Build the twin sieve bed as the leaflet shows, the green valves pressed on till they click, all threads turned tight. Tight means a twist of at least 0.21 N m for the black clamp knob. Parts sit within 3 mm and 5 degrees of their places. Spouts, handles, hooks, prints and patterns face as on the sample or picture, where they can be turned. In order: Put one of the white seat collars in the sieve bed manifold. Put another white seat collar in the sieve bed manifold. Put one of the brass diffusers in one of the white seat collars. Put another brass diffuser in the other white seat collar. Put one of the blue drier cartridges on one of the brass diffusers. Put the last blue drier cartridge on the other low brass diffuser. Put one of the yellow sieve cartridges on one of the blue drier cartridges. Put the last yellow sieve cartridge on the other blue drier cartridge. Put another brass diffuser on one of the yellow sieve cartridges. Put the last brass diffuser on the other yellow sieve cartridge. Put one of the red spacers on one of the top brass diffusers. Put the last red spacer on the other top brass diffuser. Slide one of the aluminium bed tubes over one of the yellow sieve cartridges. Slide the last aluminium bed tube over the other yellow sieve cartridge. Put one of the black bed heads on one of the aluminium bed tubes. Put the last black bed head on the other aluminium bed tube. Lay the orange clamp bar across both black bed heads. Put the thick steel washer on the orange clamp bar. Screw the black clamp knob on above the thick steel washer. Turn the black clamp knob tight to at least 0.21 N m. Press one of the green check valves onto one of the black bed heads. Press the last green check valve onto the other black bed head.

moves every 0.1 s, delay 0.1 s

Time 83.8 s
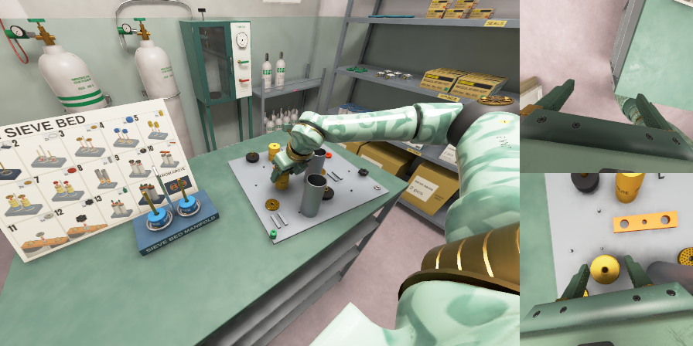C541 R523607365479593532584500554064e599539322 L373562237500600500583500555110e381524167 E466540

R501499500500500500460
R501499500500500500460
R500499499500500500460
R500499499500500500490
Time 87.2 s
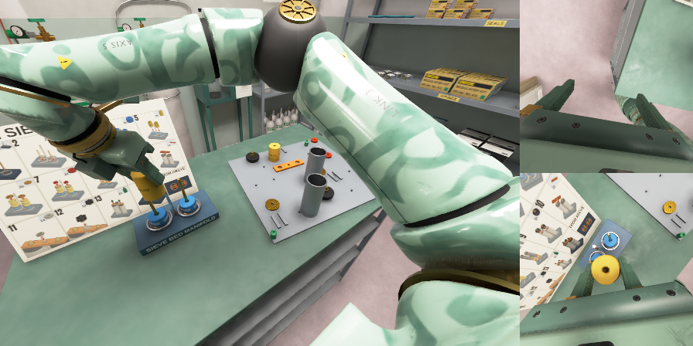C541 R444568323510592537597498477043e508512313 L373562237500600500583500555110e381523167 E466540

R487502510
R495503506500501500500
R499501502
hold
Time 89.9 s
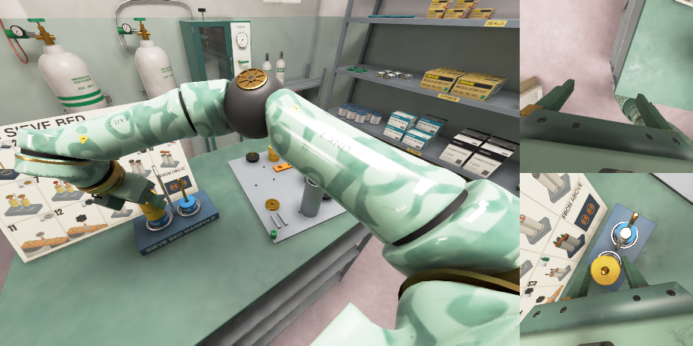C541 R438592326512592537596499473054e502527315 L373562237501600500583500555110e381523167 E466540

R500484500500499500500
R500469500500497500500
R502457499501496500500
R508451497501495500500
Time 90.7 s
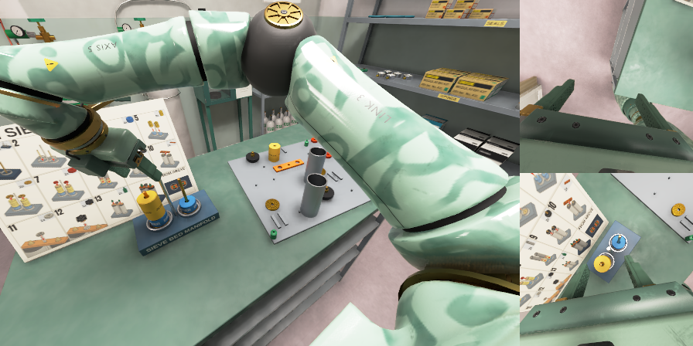C541 R446566324506591540599500485064e515508317 L373562237501600500583500555110e381524167 E466540

R548494515502489499500
R546503526501489499500
R541509534501489500500
R537513539502490500500
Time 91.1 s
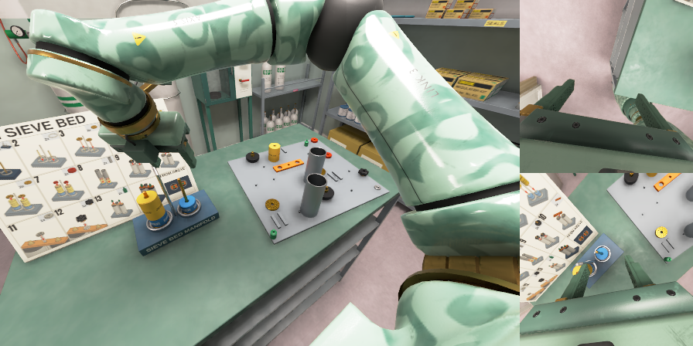C541 R465564331500590543600500501064e537507325 L373562237501600500583500555110e381524167 E466540

R534516540502491499500
R531517541501491499500
R530517542501491500500
R530517542502492500500
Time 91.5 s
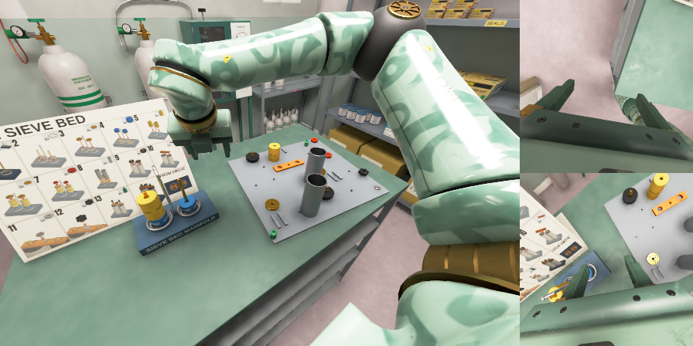C541 R479571347494590544599499515064e556514331 L373562237501600500583500555110e381524167 E466540

R530517542502492500500
R529518542502491501500
R529517542502491501500
R530517542502491501500
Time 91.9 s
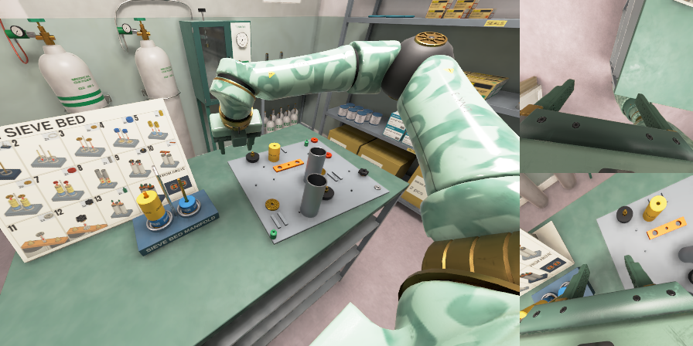C541 R491579365487589544596500528064e571522332 L373562237501600500583500555110e381524167 E466540

R530517542502492500500
R530517542502492500500
R529517542502491501500
R529517542501491501500
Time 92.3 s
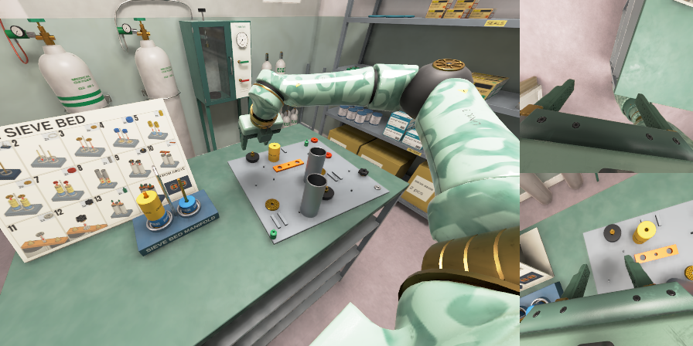C541 R505587384481588544591499541064e581530330 L373562237501600500583500555110e381524167 E466540

R529517541501492501500
R526515537502492501500e508509498
R522512531502493501500
R515508522501495501500
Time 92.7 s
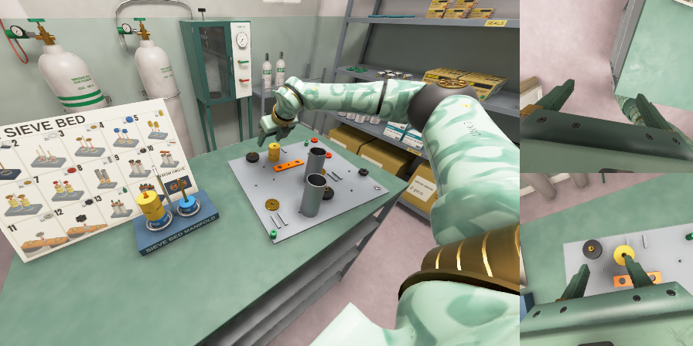C541 R516593398475587543586500551064e585535329 L373562237500600500583500555110e381523167 E466540

R509505514
R504501507501499500500
hold
R500499499
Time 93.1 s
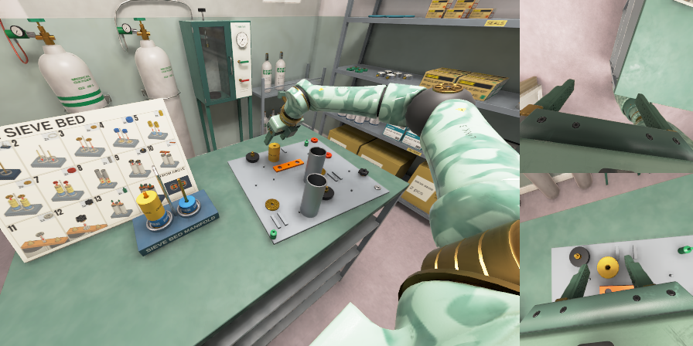C541 R519595404473586543584500554064e584536330 L373562237500600500583500555110e381523167 E466540

hold
R500501499
R500506500
R500513500
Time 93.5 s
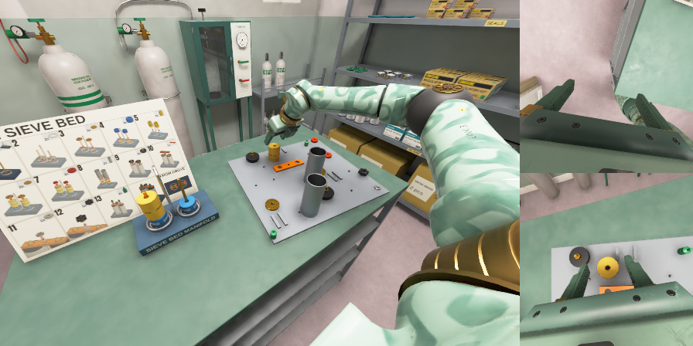C541 R519596403473586543584500554064e584537330 L373562237500600500583500555110e381523167 E466540

R500520499
R500524499
R500520499
R500513500
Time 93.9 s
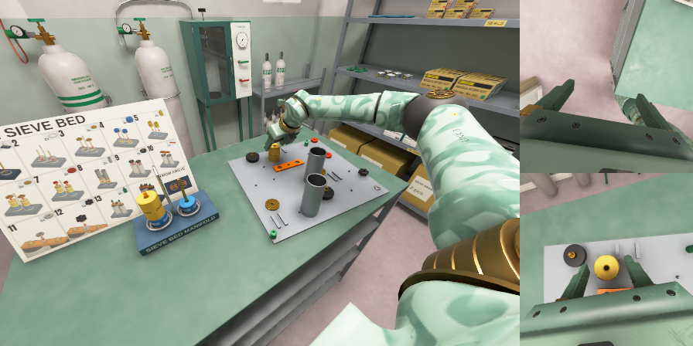C541 R519604403473586543584499554064e584540330 L373562237500600500583500555110e381523167 E466540

R501506500
hold
hold
R500499499500500500460
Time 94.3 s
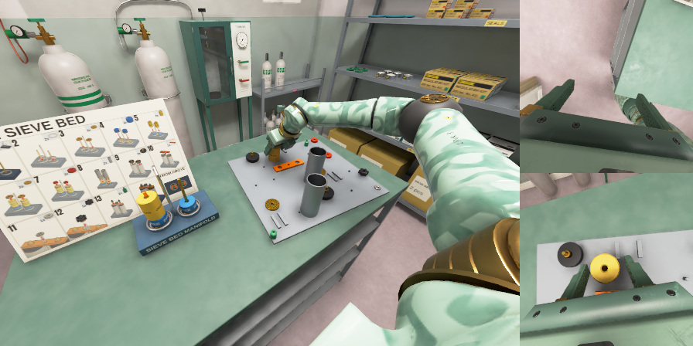C541 R519607403473586543584500554064e583541331 L373562237500600500583500555110e381523167 E466540

R500499499500500500460
R500499500500500500460
R500499500500500500490
R500499500500500500490
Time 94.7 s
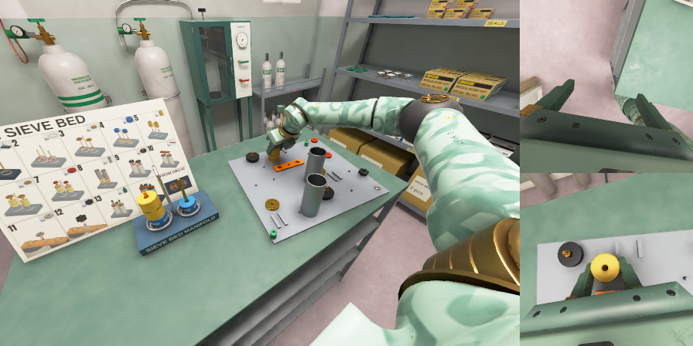C541 R519607403473586543584500554043e583541331 L373562237500600500583500555110e381523167 E466540

R500499499500500500490
hold
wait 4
R500492500500499500500
R499483499500496500500
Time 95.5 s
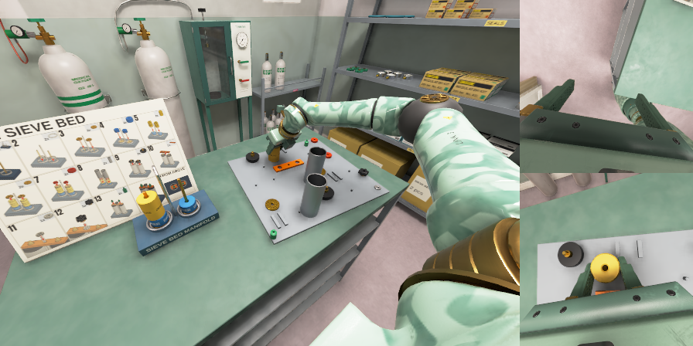C541 R519606403473586543584499554043e583541330 L373562237500600500583500555110e381523167 E466540

R496469496500493500500
R492461491500489500500
R481462480500485500500
R470469470500483500500
